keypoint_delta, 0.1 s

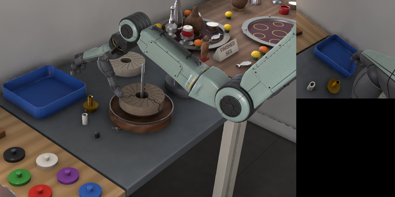R -125 762 1225, -3 100 -3, -77 0 63, 115, tips 19 -39 129, 27 150 130, 5 150 132, -16 152 127. Base. Camera 854, 2 55 84, 100 -4 0

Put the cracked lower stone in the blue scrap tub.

R543474503492499491485497482t500503505i500497503m500497503r500496503 B500500500
